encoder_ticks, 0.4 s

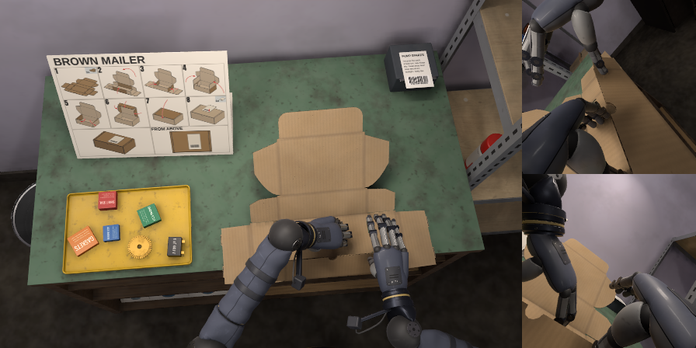R joints 7 31 -55 128 -52 -64 71, 472 -87 98, 73 3 -68, 68 2 73, 96, tips 15 -11 123, 21 106 124, 3 106 126, -13 107 122, -28 104 102. L joints 31 17 -38 98 54 -78 -49, 496 16 16, 19 -1 -98, -2 100 -1, 84, tips 14 3 124, 20 -98 125, 4 -94 125, -12 -95 122, -27 -94 107. Torso joints 681. Base. Camera 213 201 1266, 36 -3 -93, -8 -100 0
2129,2396,1427,3502,1456,1317,2854,96,15,-11,123,21,106,124,3,106,126,-13,107,122,-28,104,102,2395,2244,1618,3161,2665,1163,1488,84,14,3,124,20,-98,125,4,-94,125,-12,-95,122,-27,-94,107,681,0,0,2048

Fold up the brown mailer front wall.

2017,2425,1359,3543,1244,1298,2941,95,16,-5,125,21,106,124,3,106,125,-13,107,122,-28,104,102,2389,2246,1617,3149,2669,1169,1477,69,19,-2,125,23,-89,126,4,-95,125,-12,-96,122,-28,-96,106,680,0,0,2048
